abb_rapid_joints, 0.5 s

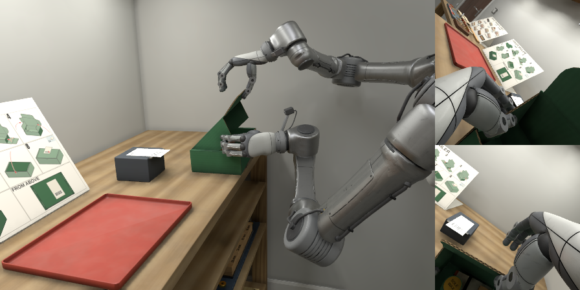R joints 76 48 -55 119 42 -78 66, 685 -48 1094, 32 11 -94, 89 30 34, 54, tips 13 15 134, 25 86 135, 6 86 135, -11 86 131. L joints 36 6 -52 96 -57 -103 159, 654 53 963, 100 -5 -7, -5 -100 0, 0, tips 17 -40 133, 23 -56 135, 6 -55 134, -11 -59 129. Torso joints 634. Base. Camera 87 921 1226, 55 -79 -26, -83 -56 -4
T_ROB_R: MoveAbsJ [76.0,48.3,-55.3,118.9,41.9,-78.0,66.2], vmax, fine, tool0;
T_ROB_R: g_MoveTo 54.3;
T_ROB_R: Set_thumb [12.8,15.3,133.8];
T_ROB_R: Set_index [25.1,85.8,135.3];
T_ROB_R: Set_middle [6.2,85.9,135.2];
T_ROB_R: Set_ring [-11.2,86.4,130.9];
T_ROB_L: MoveAbsJ [35.7,6.1,-52.0,96.4,-57.2,-103.0,159.3], vmax, fine, tool0;
T_ROB_L: g_MoveTo 0.0;
T_ROB_L: Set_thumb [16.9,-40.4,133.4];
T_ROB_L: Set_index [23.0,-55.8,135.3];
T_ROB_L: Set_middle [5.8,-55.1,133.7];
T_ROB_L: Set_ring [-11.5,-59.1,129.4];
Set_torso [634.5];
Set_base [0.0,0.0,0.0];

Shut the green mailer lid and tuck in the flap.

T_ROB_R: MoveAbsJ [72.5,51.6,-54.9,122.8,41.1,-75.4,65.7], vmax, fine, tool0;
T_ROB_R: g_MoveTo 47.8;
T_ROB_R: Set_thumb [13.7,21.5,133.2];
T_ROB_R: Set_index [25.2,85.0,135.4];
T_ROB_R: Set_middle [6.4,85.5,134.8];
T_ROB_R: Set_ring [-11.2,86.1,131.0];
T_ROB_L: MoveAbsJ [35.8,6.3,-52.0,96.9,-57.1,-103.0,158.7], vmax, fine, tool0;
T_ROB_L: g_MoveTo 0.5;
T_ROB_L: Set_thumb [9.0,-63.0,124.2];
T_ROB_L: Set_index [21.1,-39.1,127.3];
T_ROB_L: Set_middle [5.7,-51.2,132.2];
T_ROB_L: Set_ring [-11.5,-59.5,129.6];
Set_torso [630.4];
Set_base [0.1,-0.1,0.0];
